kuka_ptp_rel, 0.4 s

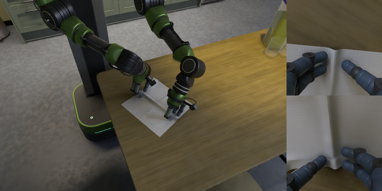R joints -35 24 58 41 -75 93, 476 143 767, 1 0 -100, 40 -92 0, 22, tips 0 -20 145, 12 19 147, -12 19 147. L joints 7 30 47 41 -69 95, 652 220 767, 0 0 -100, 41 -91 0, 22, tips 0 20 145, 12 -19 146, -12 -19 146. Torso joints 668. Camera 1054 -79 1463, -60 24 -76, 37 93 -1

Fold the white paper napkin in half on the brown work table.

R: PTP_REL {A1 -0.01, A2 -0.04, A3 0.08, A4 -0.01, A5 -0.02, A6 0.03}
R: GRIP(9.1)
R: SET_thumb({thumb_x 0.0, thumb_y 5.2, thumb_z -0.3})
R: SET_index({index_x 0.0, index_y -5.6, index_z 0.2})
R: SET_middle({middle_x 0.0, middle_y -5.6, middle_z 0.0})
L: PTP_REL {A1 0.00, A2 -0.05, A3 0.12, A4 -0.01, A5 -0.04, A6 0.04}
L: GRIP(11.3)
L: SET_thumb({thumb_x 0.0, thumb_y -4.6, thumb_z -0.2})
L: SET_index({index_x 0.0, index_y 4.9, index_z -0.2})
L: SET_middle({middle_x 0.0, middle_y 4.8, middle_z -0.2})
